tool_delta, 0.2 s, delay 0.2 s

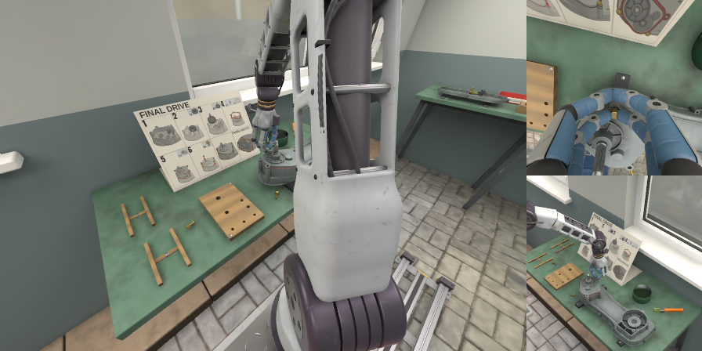R 3 365 614, -5 100 1, 59 2 81, 0, tips 18 -7 144, 18 4 143, -18 11 145, -18 -12 146. Base. Head -39 40. Camera 490, 0 64 77, 100 0 0

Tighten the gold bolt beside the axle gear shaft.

R493513500490500604505t500496501i500505502m500498500r500503498 B500500500
